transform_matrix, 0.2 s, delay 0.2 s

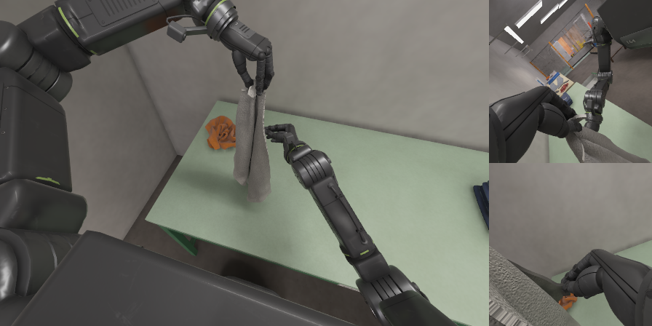R 540 79 1169, 29 88 -38, 95 -31 0, 0, tips 12 35 105, 19 42 105, 4 43 106, -10 38 102, -23 40 91. L 469 101 1352, -5 -26 -97, 16 95 -26, 2, tips 15 -29 106, 18 -44 106, 4 -43 106, -11 -39 103, -23 -40 92. Base. Head 17 54. Camera 124 23 1585, 55 17 -81, 29 -96 0
right matrix: 0.113 0.952 0.286 0.540 0.360 -0.307 0.881 0.079 0.926 0.003 -0.377 1.169; gripper: 0.000; thumb: 0.012 0.035 0.105; index: 0.019 0.042 0.105; middle: 0.004 0.043 0.106; ring: -0.010 0.038 0.102; little: -0.023 0.040 0.091
left matrix: -0.986 0.160 -0.051 0.469 0.168 0.952 -0.256 0.101 0.008 -0.261 -0.965 1.352; gripper: 0.002; thumb: 0.015 -0.029 0.106; index: 0.018 -0.044 0.106; middle: 0.004 -0.043 0.106; ring: -0.011 -0.039 0.103; little: -0.023 -0.040 0.092
base: 0.000 0.000 0.000
head: 0.299 0.948

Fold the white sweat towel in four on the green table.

right matrix: 0.114 0.951 0.286 0.556 0.359 -0.308 0.881 0.057 0.926 0.002 -0.377 1.179; thumb: 0.019 0.074 0.080; index: 0.014 0.019 0.093; middle: 0.004 0.031 0.100
left matrix: -0.986 0.161 -0.051 0.469 0.169 0.952 -0.254 0.101 0.008 -0.259 -0.966 1.352; gripper: 0.000; thumb: 0.019 -0.071 0.080; index: 0.015 -0.019 0.093; middle: 0.004 -0.029 0.098; ring: -0.010 -0.038 0.102
